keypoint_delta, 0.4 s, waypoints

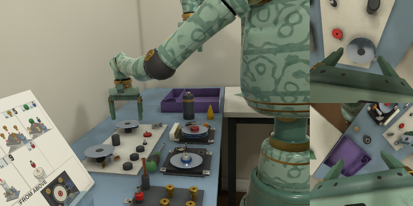R 153 85 1188, -1 100 -3, -75 -2 -66, 110. L -134 316 1014, 0 100 0, -97 0 26, 103. Base. Camera 380, -2 25 97, 100 7 0

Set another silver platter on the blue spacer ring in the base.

R500500500 L500524500499498501499500501 B500500500
